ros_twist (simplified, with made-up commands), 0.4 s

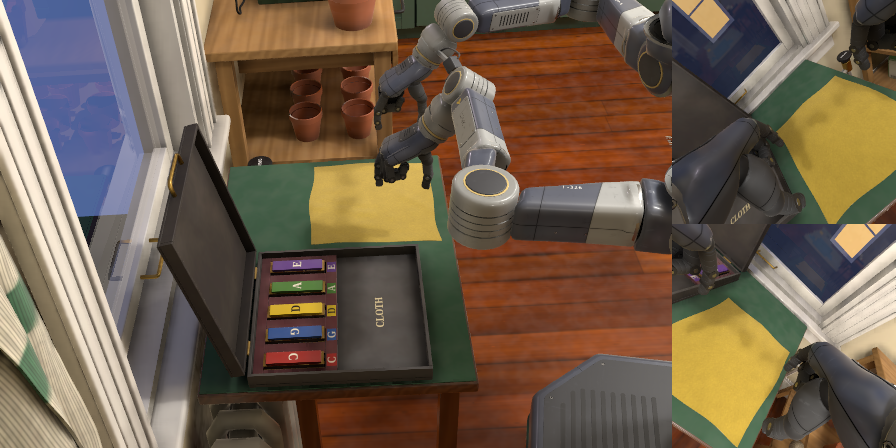R 573 -261 125, -1 0 -100, 95 31 -1, 48, tips 15 4 125, 15 91 125, 6 43 74, -10 41 65, -21 39 60. L 538 -68 125, -1 0 -100, -100 -4 1, 47, tips 15 -6 124, 15 -91 125, 7 -44 74, -10 -40 66, -22 -39 60. Base. Camera 356 1140 1092, 19 -73 -66, -98 -20 -6

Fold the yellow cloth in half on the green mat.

right_twist: {linear: {x: 0.125, y: 0.031, z: -0.084}, angular: {x: 0.00, y: 0.00, z: 0.00}}
right_gripper: {position: 0.044}
right_thumb: {thumb_x: 0.000, thumb_y: 0.000, thumb_z: 0.000}
right_index: {index_x: 0.000, index_y: -0.009, index_z: 0.000}
right_middle: {middle_x: 0.000, middle_y: 0.000, middle_z: 0.000}
right_ring: {ring_x: 0.000, ring_y: 0.000, ring_z: 0.000}
right_little: {little_x: 0.000, little_y: 0.000, little_z: 0.000}
left_twist: {linear: {x: 0.125, y: 0.031, z: -0.085}, angular: {x: 0.00, y: 0.00, z: 0.00}}
left_gripper: {position: 0.044}
left_thumb: {thumb_x: 0.000, thumb_y: 0.028, thumb_z: 0.000}
left_index: {index_x: 0.000, index_y: -0.013, index_z: -0.004}
left_middle: {middle_x: 0.000, middle_y: 0.000, middle_z: 0.004}
left_ring: {ring_x: 0.000, ring_y: 0.000, ring_z: 0.003}
left_little: {little_x: 0.001, little_y: 0.000, little_z: 0.002}
cmd_vel: {linear: {x: 0.000, y: 0.000}, angular: {z: 0.000}}
